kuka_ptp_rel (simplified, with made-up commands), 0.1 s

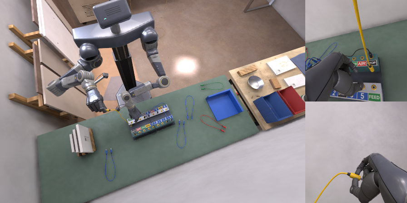R joints 61 89 -51 120 38 -59 56, 564 -179 1430, 81 16 -57, 57 5 82, 2, tips 18 34 106, 19 56 108, 6 45 63, -10 43 56, -22 42 51. L joints -1 66 -84 82 25 -92 112, 538 -74 1008, 11 -22 -97, -89 -45 0, 14, tips 15 -26 124, 15 -67 125, 6 -43 74, -10 -40 66, -22 -39 60. Torso joints 694. Base. Camera 829 -26 2131, -32 13 -94, 34 94 1

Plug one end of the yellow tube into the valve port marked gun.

R: GRIP(0.0)
L: PTP_REL {A1 -0.30, A2 0.00, A3 0.65, A4 -1.43, A5 0.39, A6 1.24, A7 -0.59}
L: GRIP(14.4)
